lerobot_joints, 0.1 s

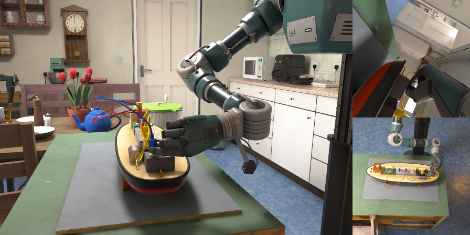R joints 55 4 -112 99 -29 -95 24, 471 134 955, 87 -44 -22, 46 89 2, 1, tips 14 35 124, 16 59 125, 6 45 63, -10 44 56, -22 42 51. Torso joints 805. Camera 496 733 1136, -11 -98 -19, -99 11 0
{"j1.pos": 54.8, "j2.pos": 4.0, "j3.pos": -112.2, "j4.pos": 99.4, "j5.pos": -29.2, "j6.pos": -94.5, "j7.pos": 23.9, "grip.pos": 1, "thumb_x.pos": 14.3, "thumb_y.pos": 35.3, "thumb_z.pos": 124.4, "index_x.pos": 16.0, "index_y.pos": 58.5, "index_z.pos": 125.4, "middle_x.pos": 6.3, "middle_y.pos": 44.8, "middle_z.pos": 62.6, "ring_x.pos": -10.4, "ring_y.pos": 43.6, "ring_z.pos": 55.6, "little_x.pos": -21.9, "little_y.pos": 41.5, "little_z.pos": 50.7, "t1.pos": 804.8}

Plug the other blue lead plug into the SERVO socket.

{"j1.pos": 55.0, "j2.pos": 4.1, "j3.pos": -111.7, "j4.pos": 100.2, "j5.pos": -28.9, "j6.pos": -95.0, "j7.pos": 23.1, "grip.pos": 0, "thumb_x.pos": 21.3, "thumb_y.pos": 66.3, "thumb_z.pos": 110.4, "index_x.pos": 22.0, "index_y.pos": 27.5, "index_z.pos": 109.4, "middle_x.pos": 6.3, "middle_y.pos": 44.6, "middle_z.pos": 63.2, "ring_x.pos": -10.5, "ring_y.pos": 43.9, "ring_z.pos": 55.2, "little_x.pos": -21.4, "little_y.pos": 41.1, "little_z.pos": 51.3, "t1.pos": 804.8}
